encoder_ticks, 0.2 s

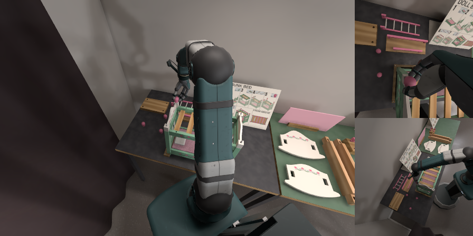R joints 19 28 92 60 62, 560 -134 336, -10 59 -80, 13 -79 -60, 25, tips 15 26 125, 21 66 126, 4 65 126. Torso joints 727. Base. Camera 9 139 895, 57 -29 -77, -45 -89 0
2266,2366,3089,2736,2748,25,15,26,125,21,66,126,4,65,126,727,0,0,2048

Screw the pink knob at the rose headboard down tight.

2265,2351,3114,2726,2884,8,17,48,118,21,53,121,4,60,123,727,0,0,2048
